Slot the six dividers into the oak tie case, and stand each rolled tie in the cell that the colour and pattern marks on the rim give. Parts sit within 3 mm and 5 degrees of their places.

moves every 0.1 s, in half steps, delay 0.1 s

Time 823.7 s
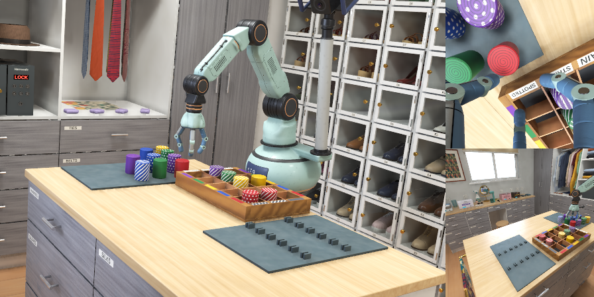C511 R476610802501600500591499459063t500460646i534520647m466520646e524496851

R481532521
R495524506
R500506500499502501500
R501500499
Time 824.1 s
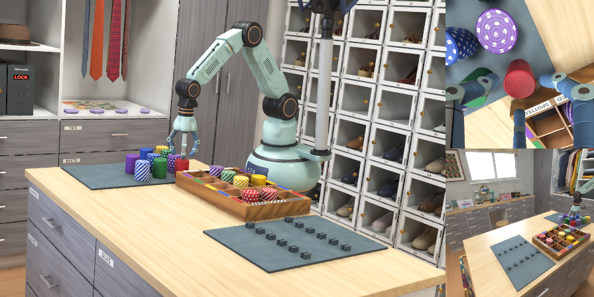C511 R470615808500600500591500459063t500460646i534520647m466520646e520498852

hold
hold
R500500500
R500508500
R500524500
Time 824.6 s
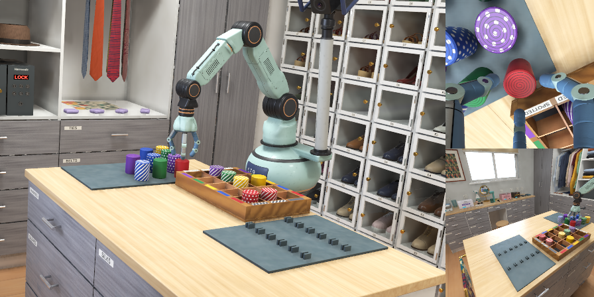C511 R470615808500600500591500458063t500460646i534520647m466520646e521497852

R500534500
R500534500
R500526500
R501512501
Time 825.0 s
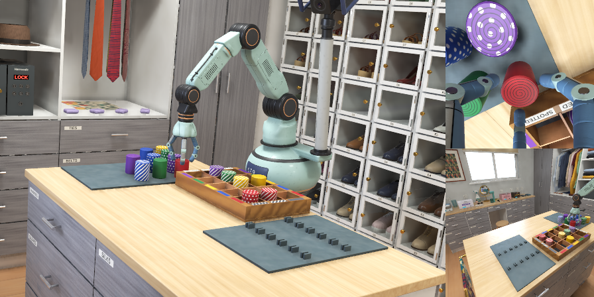C511 R470621808500600500591500458063t500460646i534520647m466520646e518500850

hold
R500500500
Rt500505500i495497500m504498500
hold
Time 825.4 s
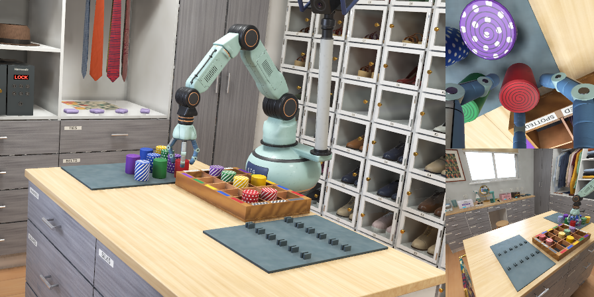C511 R470623808500600500591500458063t500460646i534520647m466520646e518501849

Rm504498500
Rt500505500i495497500m504498500
Ri495498500m504498500
Rt500505500i495497500m504498500
Rt500504499i493496498m506496499
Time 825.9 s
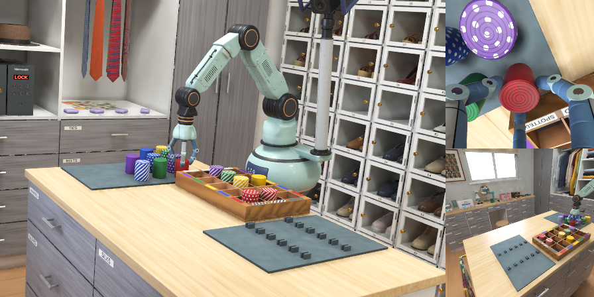C511 R470623808500600500591500458051t500467647i528517647m470517647e518501849

Rt500513495i482489492m518490493
Rt500522491i472484485m528484486
Rt500524490i471483483m530483484
hold
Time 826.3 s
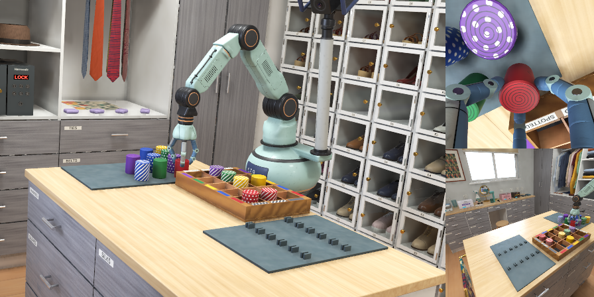C511 R470623808500600500591500458047t500468646i527515646m472516646e518501849

Ri472484485m529484485
hold
Rt500522491
hold
R500486500
R500460500
R500432500
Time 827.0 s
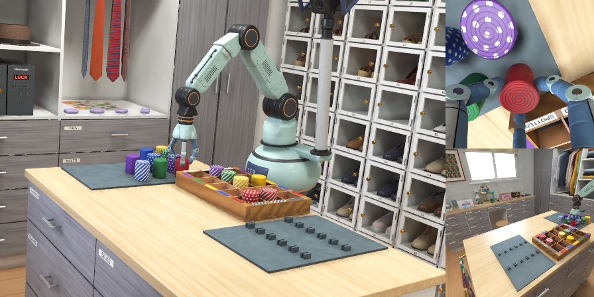C511 R470622808500600500591500458047t500468646i526515646m472516646e518500850

R500412500
R514414491
R537436474
R559462457
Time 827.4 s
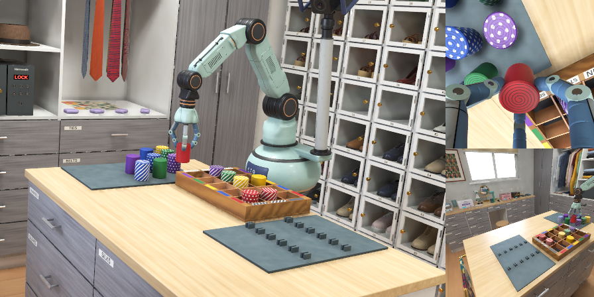C511 R471605807500600500591500458047t500468646i526515646m472516646e525493855

R576486445
R583496440
R584500439
R583500440
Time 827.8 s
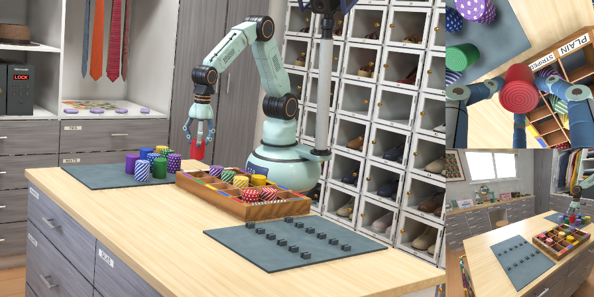C511 R487600796500600500591500458047t500468646i526515646m472516646e533491853

R584502441
R584500441
R584500439500498500500
R584500439
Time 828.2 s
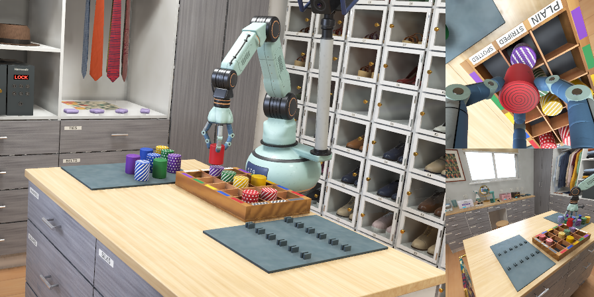C511 R505600783500600500591500458047t500468646i526515646m472516646e539491848

R581500442
R584500441
R584500441
R585500440
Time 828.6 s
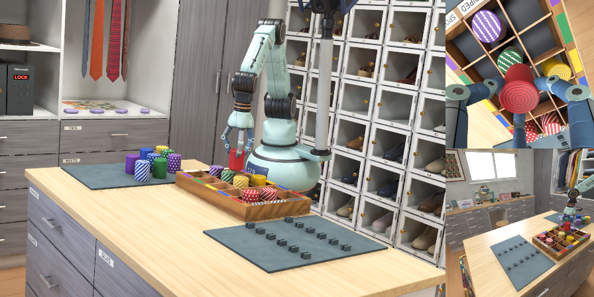C511 R523600770499600500591501459047t500469646i526515646m472516646e545493841

R584500439
R583500440
R585500440
R583500440
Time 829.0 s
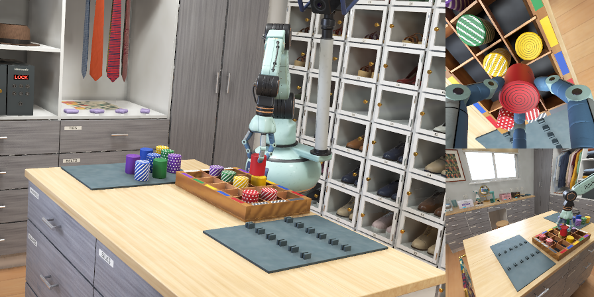C511 R542600756499600501591501459047t500469646i526515646m472516646e552498832

R584500439
R576508445
R562520456
R539530473
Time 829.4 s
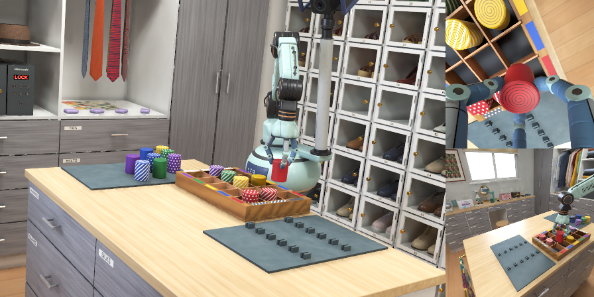C511 R560601743499600500591501459047t500469646i526515646m472516646e559505823

R517536488
R503530497
hold
hold
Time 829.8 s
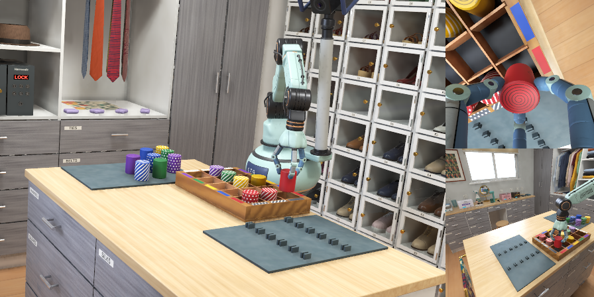C511 R565608740500600500591501459047t500469646i526515646m472516646e562510819

R500500500
hold
R500514500
R501534501499500501500
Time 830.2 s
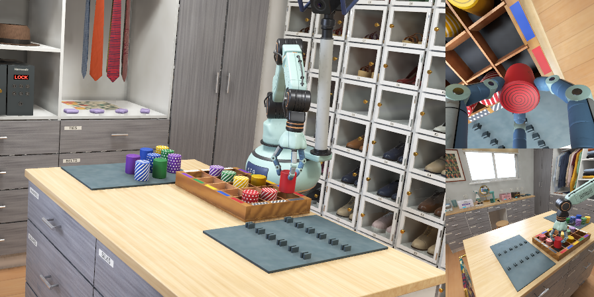C511 R565608739500600500591500459047t500469646i526515646m472516646e562510818

R501552501
R501558501499500501500
R500550500
R500534500
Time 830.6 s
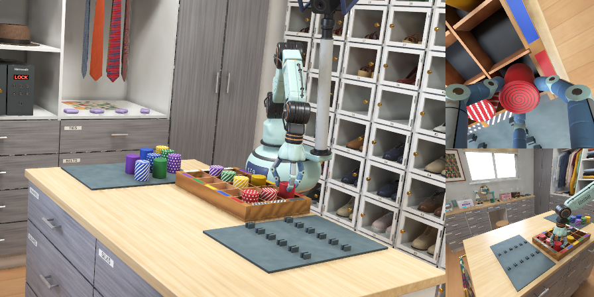C511 R566619740499600499591501459047t500469646i526515646m472516646e562513816

R499520501t500512496i485491494m516491494
Rt500499500i499500500m501500500
Rt500498500i502501500m498501500
R500502500500500500500t500496500i503502500m497502500
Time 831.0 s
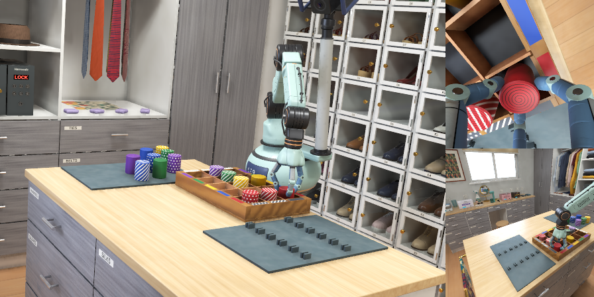C511 R566623740499600499591501459050t500467646i528516646m471517646e562515814

Rt500495500i506503500m496502500
Rt500495500i506503500m496502500
Ri504502500m498501500
hold
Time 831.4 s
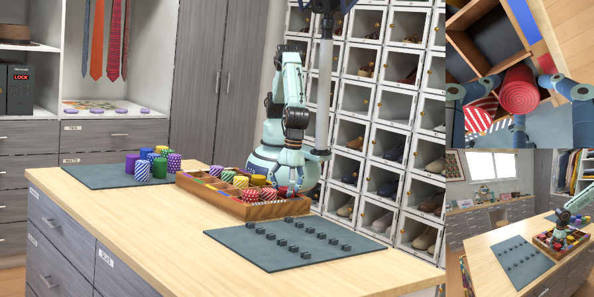C511 R566623740499600499591501459060t500462646i533519646m467519646e562515814

hold
hold
R500472500i501501500m499501500
R497446503
R477438517500504500500
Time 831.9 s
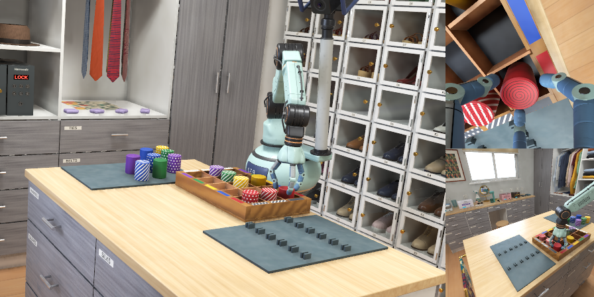C511 R565619740499600499591501459062t500461646i534520646m466519646e562514815

R452444532500508500500t500499500
R430464544500512500500
R417490551501516499500
R413500556501516499500
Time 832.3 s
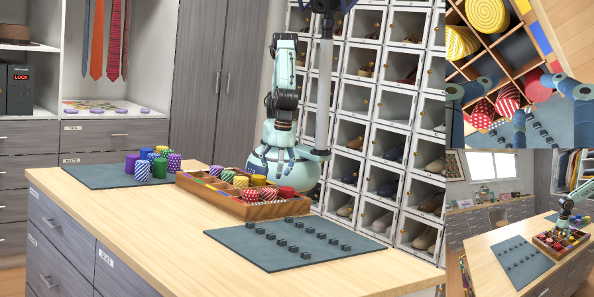C511 R554609747499600498588500452064t500460646i535520646m466520646e557505823

R410500559501516501500
R410500559501516501500
R410500556500516500500
R410500556500516500500
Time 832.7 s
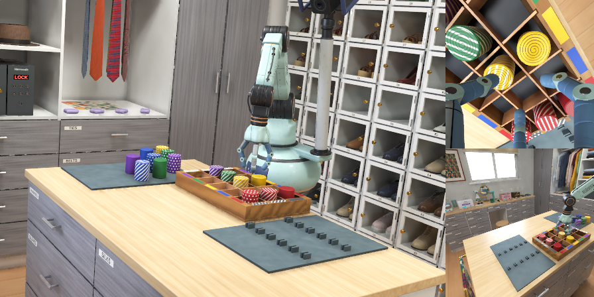C511 R534609760499600499581500442064t500460646i535520646m466520646e549499831

R412500557501516501500
R412500557501516501500
R410500559501516501500
R412498557501516501500
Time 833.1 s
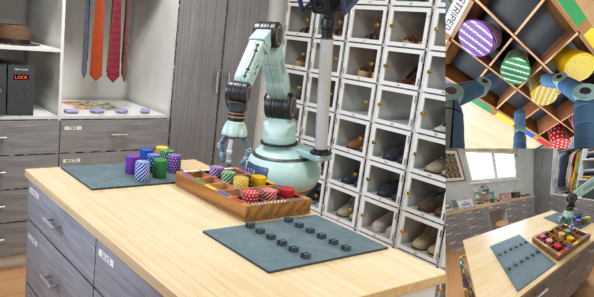C511 R514609773499600499573500432064t500460646i535520646m466520646e541496838

R412500557501516499500
R410500556501518499500
R410500556501518501500
R412500557501516501500
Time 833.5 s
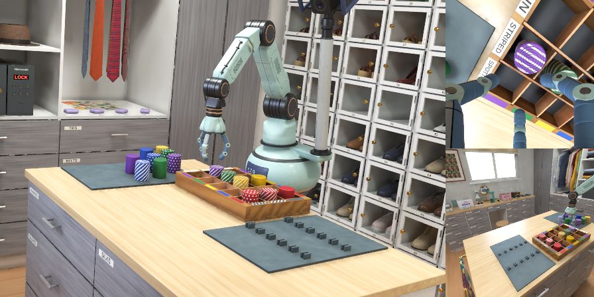C511 R494609786500600499564499423064t500460646i535520646m466520646e533495844

R410500559501516501500
R409500557501516501500
R409500557500516500500
R412502557500516500500
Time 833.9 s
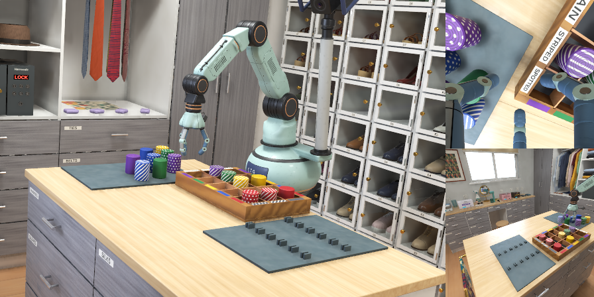C511 R474609799500600500554500416064t500460646i535520646m466520646e525496849

R409500557501516501500
R409500557501516501500
R413502556501516501500
R417506554501516501500
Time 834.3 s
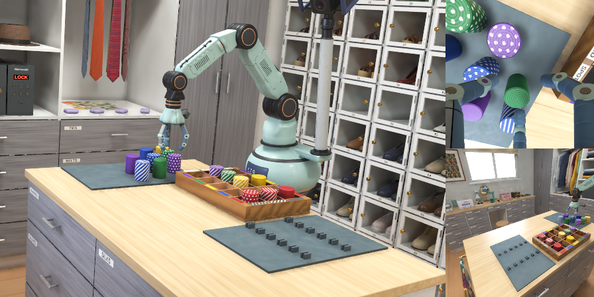C511 R454609812500600500543500410064t500460646i535520646m466520646e516500853

R426510548500514500500
R449524532499508501500
R478534515500504503500
R494522503
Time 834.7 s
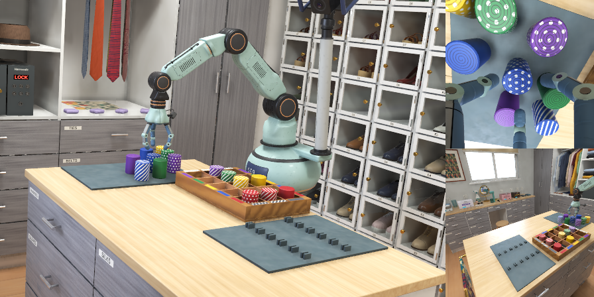C511 R441613820500600500535499406064t500460646i535520646m466520646e507506856

R500506500
R500500500500500500500
hold
R500502500
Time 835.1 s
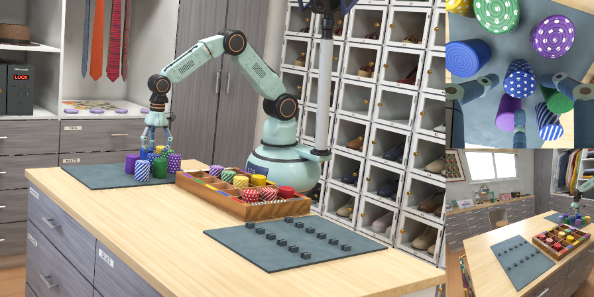C511 R441615821500600500535500406064t500460646i535520646m466520646e506507856

R501516499
R501530499
R500536500
R500534500
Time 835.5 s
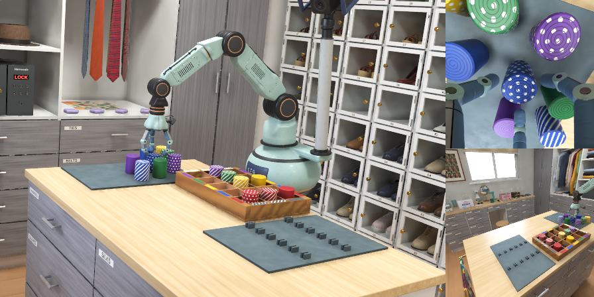C511 R441619820500600500535500406064t500460646i535520646m466520646e505508855

R500520500
hold
hold
Rt500504500i496498500m504498500
hold
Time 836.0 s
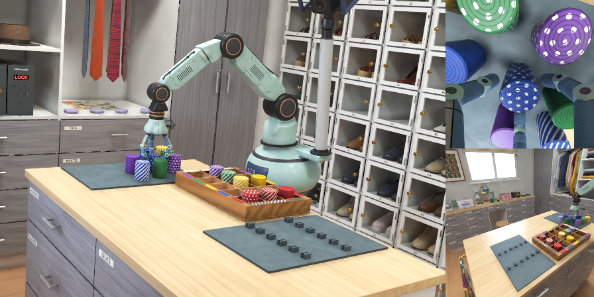C511 R441623820500600500535500406064t500460646i535520646m466520646e503510854

Rt500504500i496498500
Rt500504500i496498500m504498500
Rt500504500i496498500m503498500
Rt500504500i496498500m503498500
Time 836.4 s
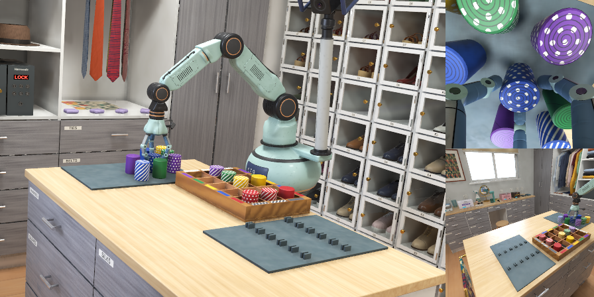C511 R441623820500600500535500406053t500465646i530518646m470518646e503510854

Rt500499500i496498500m499500500
Rt500507498i490494497m510494497
Rt500517494i480488491m522487491
Rt500525490i472483485m530483484
Rm529484486
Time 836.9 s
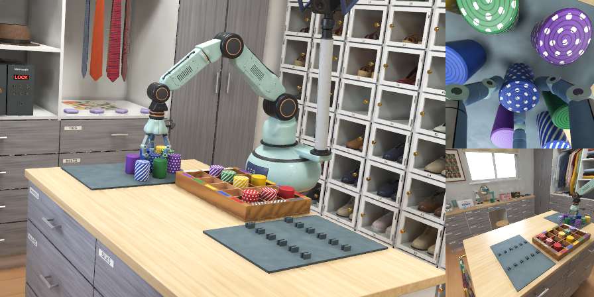C511 R441623820500600500535500406049t500467646i527516646m471516646e503510854

Rt500523491
Ri473484486
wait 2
R500474500
R500444500
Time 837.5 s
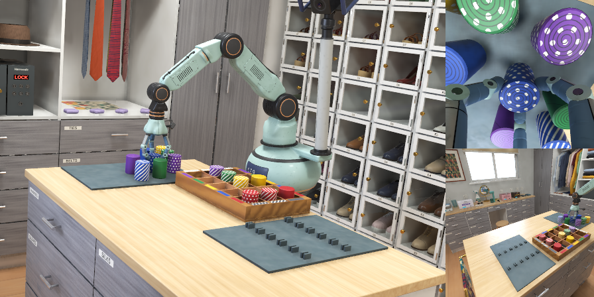C511 R441622820500600500535500406047t500468646i527516646m473516646e503510854

R500418500
R504408496
R522424476
R543448453
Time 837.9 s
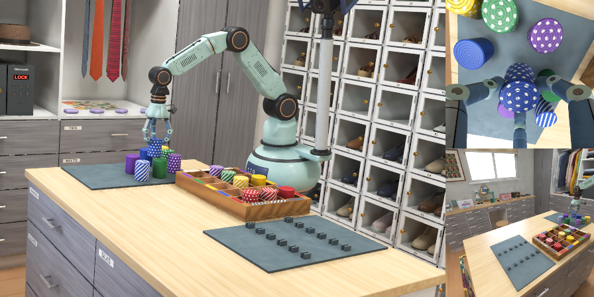C511 R442605820500600500535500406047t500468646i527516646m473516646e508504857

R560476435m527483486
R568492427
R571500424
R573502423
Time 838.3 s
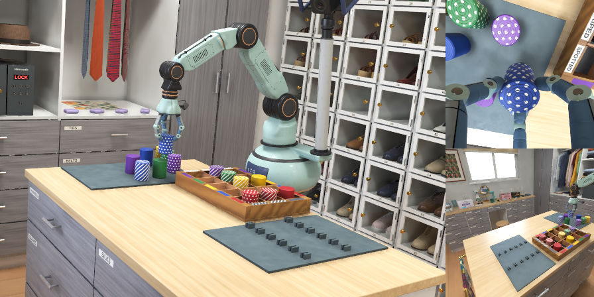C511 R455600805500600500535500406047t500468646i527516646m473516646e516500853

R573500423
R572498422
R569500425
R571500424
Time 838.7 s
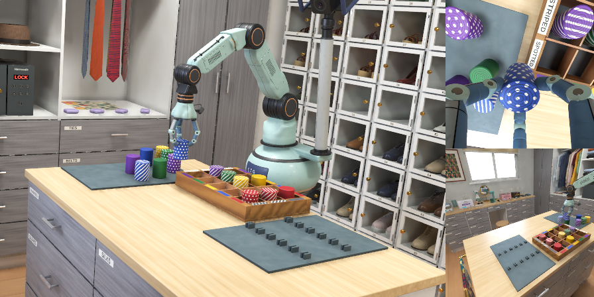C511 R471600788500600500535500406047t500468646i527516646m473516646e523499847

R571500424
R572500425
R571500424
R571500424
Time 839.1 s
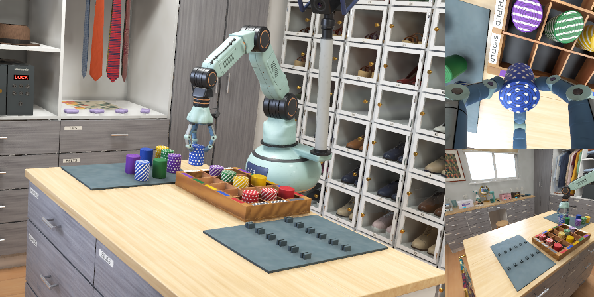C511 R487600771500600500535500406047t500468646i527516646m473516646e528501839

R571500424
R573500423
R573500423
R571500424
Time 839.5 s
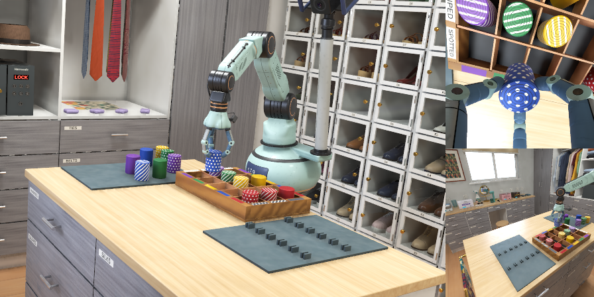C511 R503600754500600500535500406047t500468646i527516646m473516646e534506830

R569500425
R571504426
R560514438
R543524453
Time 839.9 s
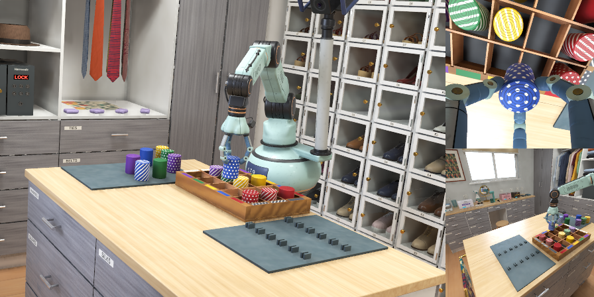C511 R518601738500600500535500406047t500468646i527516646m473516646e540514819

R523532472
R508536491
R500524500
hold
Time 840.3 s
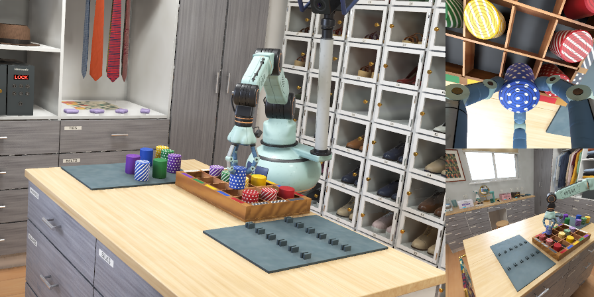C511 R522608733500600500535500406047t500468646i527516646m473516646e543521814

R500500500
hold
R500502500
R501522499501500501500
R500544497i474483486m527483486
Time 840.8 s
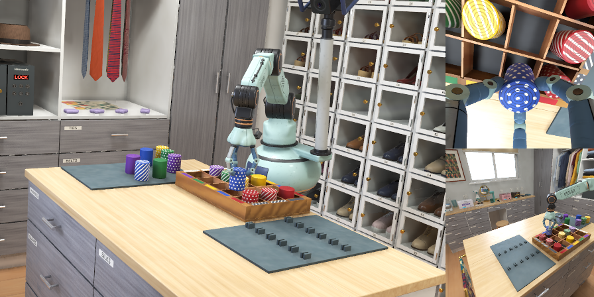C511 R522609733500600500535500406047t500468646i527516646m473516646e542521814

R500556497501500501500
R500556500
R500540500
R500526500t500517494i480487491m521486491
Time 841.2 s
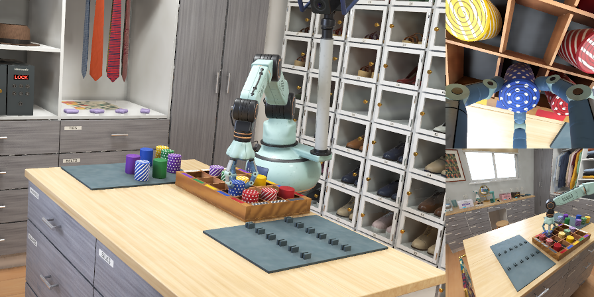C511 R522620733499600501535501406047t500468646i527516646m473516646e542526811

Rt500506499i493495498m507495498
Rt500499500i501500500m499501500
Rt500497500i503502500m498502500
Rt500496500i504502500m497502500
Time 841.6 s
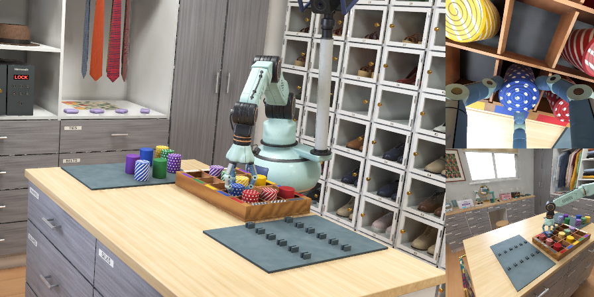C511 R522622732499600501535501406051t500466646i528516646m471517646e542527810

hold
Rt500499500i503502500m498501500
Rt500499500m498501500
Rt500499500i502501500m498501500
hold
Rt500499500m498501500
hold
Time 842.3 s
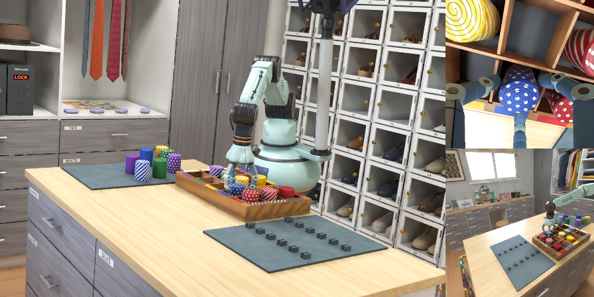C511 R522622732499600501535501406060t500462646i533519646m467519646e542528810

Ri501501501
R500496500t500498501
R500472500
R496448502t500499500
R474440517500498500500
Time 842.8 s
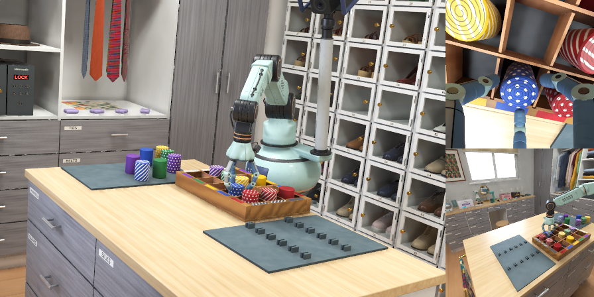C511 R522618732499600501535501406063t500460647i534520647m466520646e542526811

R449448532500496500500
R425466545500494500500
R413490553500492500500
R407500556500492500500
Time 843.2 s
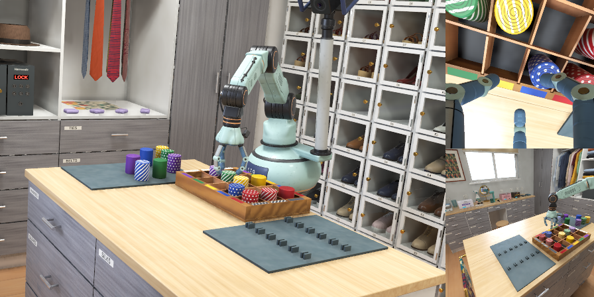C511 R510609740499600500538501408063t500460646i534520647m466520646e538519817

R410500556501492499500
R410500556500492500500
R406500558500492500500
R407500556500492500500
